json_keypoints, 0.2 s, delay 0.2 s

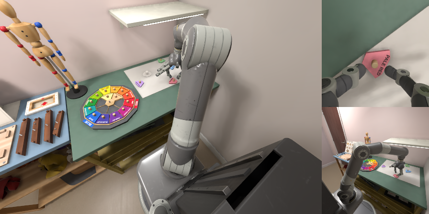R 527 -321 63, 3 4 -100, 64 77 5, 35, tips 0 -30 176, 30 125 157, 0 28 178, -30 124 158. Base. Camera 4 117 556, 52 -32 -79, -52 -85 0
{"arm": {"points": [522.5, -325.7, 183.0, 509.2, -342.0, 61.8, 544.0, -300.1, 64.6], "thumb": [0.0, -30.1, 176.0], "index": [30.3, 124.6, 157.1], "middle": [0.0, 27.7, 178.4], "ring": [-30.3, 123.8, 157.9]}, "base": [0.0, 0.0, 0.000]}

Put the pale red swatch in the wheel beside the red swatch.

{"arm": {"points": [522.5, -325.8, 171.2, 513.1, -337.5, 50.3, 540.1, -305.0, 52.5], "thumb": [0.0, -23.7, 176.0], "index": [30.3, 125.5, 156.7], "middle": [0.0, 20.3, 178.4], "ring": [-30.3, 124.4, 157.9]}}
